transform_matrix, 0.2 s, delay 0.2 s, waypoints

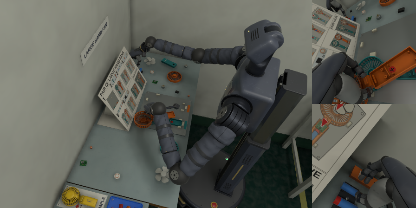R 751 -248 72, 0 0 -100, 98 19 0, 25, tips 15 27 124, 23 67 126, 6 66 125, -10 40 66, -21 39 60. L 448 104 76, 0 1 -100, -64 77 0, 10, tips 15 -29 124, 15 -64 125, 7 -45 63, -10 -43 56, -22 -41 51. Base. Camera 159 880 1169, 22 -61 -76, -91 -40 6
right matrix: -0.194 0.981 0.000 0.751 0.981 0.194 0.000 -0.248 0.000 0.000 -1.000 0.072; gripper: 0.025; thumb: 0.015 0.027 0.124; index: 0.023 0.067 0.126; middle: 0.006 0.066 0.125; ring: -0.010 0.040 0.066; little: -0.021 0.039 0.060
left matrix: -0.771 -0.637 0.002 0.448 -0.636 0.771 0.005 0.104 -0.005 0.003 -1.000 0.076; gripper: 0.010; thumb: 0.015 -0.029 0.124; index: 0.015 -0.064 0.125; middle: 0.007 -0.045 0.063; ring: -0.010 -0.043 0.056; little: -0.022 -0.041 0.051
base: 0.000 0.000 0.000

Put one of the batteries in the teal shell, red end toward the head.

right matrix: -0.189 0.982 -0.003 0.750 0.982 0.189 0.003 -0.248 0.003 -0.002 -1.000 0.073; middle: 0.006 0.067 0.125
left matrix: -0.852 -0.524 0.002 0.446 -0.524 0.852 -0.004 0.051 0.000 -0.005 -1.000 0.078; gripper: 0.000; thumb: 0.017 -0.048 0.118; index: 0.018 -0.046 0.119; ring: -0.010 -0.042 0.056; little: -0.021 -0.040 0.053
